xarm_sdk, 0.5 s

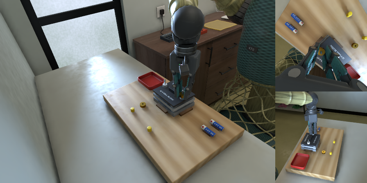R 699 169 123, 1 0 -100, 63 -78 1, 20. Camera 982 591 504, -22 -77 -60, -93 35 -11
arm.set_servo_cartesian([699.4, 169.5, 122.7, 179.6, -0.2, 38.9])
arm.set_gripper_position(150)

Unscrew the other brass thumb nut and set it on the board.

arm.set_servo_cartesian([699.6, 169.3, 123.4, 179.8, 0.0, 103.0])
arm.set_gripper_position(0)
